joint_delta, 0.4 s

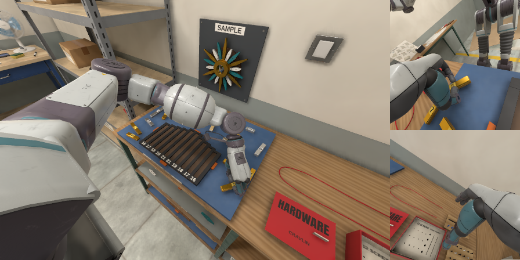R joints 15 89 19 130 -106 72 -138, 557 -415 319, 0 0 -100, 100 0 0, 119, tips 21 -14 152, 30 130 154, 6 130 155. L joints 100 52 -103 115 119 -57 -80, 476 100 44, -6 -9 -99, 57 81 -11, 4, tips 24 -40 133, 27 -75 135, 8 -54 84. Torso joints 498. Base. Head 39 44. Camera 169 51 619, 56 45 -70, 63 -78 0

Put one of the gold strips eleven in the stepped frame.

L524612498554498552573496t501495498i501505498m500499496 B500500500
